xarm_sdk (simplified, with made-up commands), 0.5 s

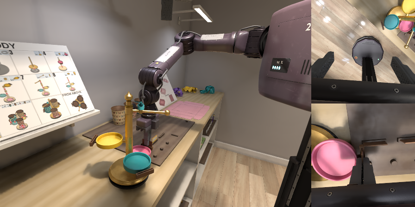R 506 -218 77, 1 0 -100, -58 -82 -1, 1. L 499 118 521, 0 0 -100, 0 -100 0, 110. Base. Camera 557 398 443, -12 -95 -29, -99 12 4
right.set_servo_cartesian([505.9, -217.7, 77.4, -179.6, -0.3, -35.1])
right.set_gripper_position(9)
left.set_servo_cartesian([498.9, 117.6, 520.7, -179.9, 0.1, 0.0])
left.set_gripper_position(850)
base.move(0.0, 0.0, 0.0)

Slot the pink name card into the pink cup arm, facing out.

right.set_servo_cartesian([505.6, -218.8, 77.4, -179.7, -0.3, -35.1])
right.set_gripper_position(295)
left.set_servo_cartesian([498.7, 117.0, 520.8, -180.0, 0.0, 0.0])
base.move(0.0, 0.2, 0.0)
